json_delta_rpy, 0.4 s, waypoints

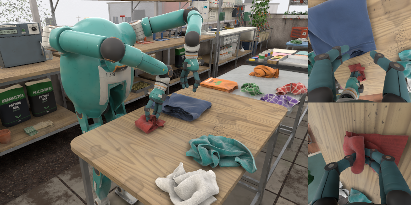R 385 -9 838, 6 -52 -85, -8 85 -53, 6, tips 0 -11 144, 12 12 145, -12 11 145. L 440 221 952, 0 0 -100, 97 -23 0, 49, tips 0 34 146, 12 -33 147, -12 -32 147. Base. Camera 1054 -641 1317, -65 65 -39, 71 71 -1

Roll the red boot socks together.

{"right": {"position": {"x": -1.4, "y": 7.1, "z": -0.5}, "rotation": {"roll": 8.3, "pitch": 0.9, "yaw": 0.1}, "grip": 0.14, "thumb": {"thumb_x": 0.0, "thumb_y": -8.6, "thumb_z": 2.5}, "index": {"index_x": 0.0, "index_y": 5.9, "index_z": 1.8}, "middle": {"middle_x": 0.0, "middle_y": 7.1, "middle_z": 1.5}}, "left": {"position": {"x": -0.1, "y": -0.2, "z": 0.0}, "thumb": {"thumb_x": 0.0, "thumb_y": -0.2, "thumb_z": 0.0}, "index": {"index_x": 0.0, "index_y": -0.3, "index_z": 0.0}, "middle": {"middle_x": 0.0, "middle_y": -0.3, "middle_z": 0.0}}}
